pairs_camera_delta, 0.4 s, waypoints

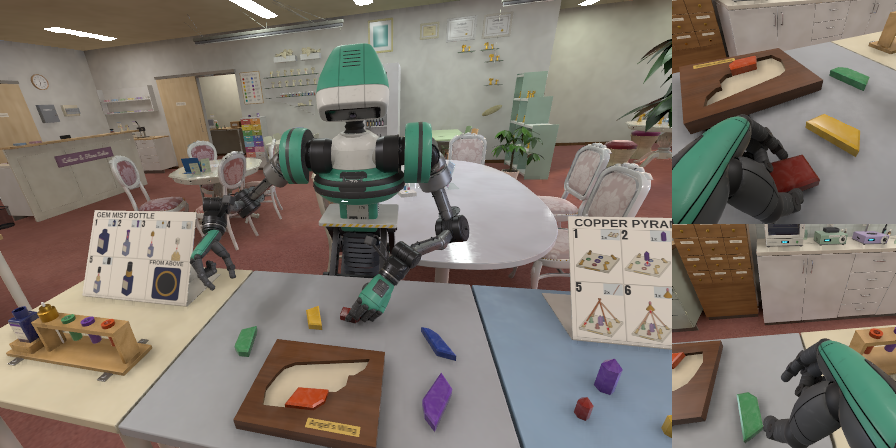R -298 144 788, 52 86 -3, -60 34 -72, 29, tips 15 17 124, 15 77 126, 6 44 74, -10 40 66, -22 40 59. L 45 248 853, -48 69 55, 41 -38 83, 23, tips 15 -20 124, 15 -73 125, 6 -43 74, -10 -40 66, -21 -39 60. Base. Camera 579, -7 -92 -38

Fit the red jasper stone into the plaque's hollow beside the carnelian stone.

R: position x=+0 y=+0 z=+0 grip=+1 thumb thumb_x=+0 thumb_y=+0 thumb_z=+0 index index_x=+0 index_y=+0 index_z=+0 middle middle_x=+0 middle_y=+0 middle_z=+0 ring ring_x=+0 ring_y=+0 ring_z=-1 little little_x=+1 little_y=+0 little_z=+0 | L: position x=+0 y=+0 z=+0 rotation rx=-0.1 ry=+0.0 rz=+0.0 grip=-17 thumb thumb_x=+1 thumb_y=-13 thumb_z=-2 index index_x=+2 index_y=+14 index_z=-3 middle middle_x=+0 middle_y=+0 middle_z=-3 ring ring_x=+0 ring_y=+0 ring_z=-3 little little_x=+1 little_y=+0 little_z=-3 | base forward=+0 left=+0 turn_left=+0.0
